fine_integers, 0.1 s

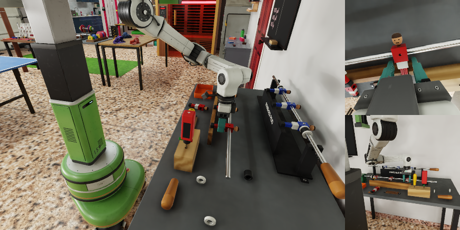R 720 -41 899, 0 0 -100, 0 -100 0, 50. Base. Camera 693 -782 1366, -23 83 -50, 96 26 0
71965,-4092,89897,31397,-21,-9,4978,0,0,0

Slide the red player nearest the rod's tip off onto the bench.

71961,-4076,89894,31405,-21,-2,1978,1,0,2
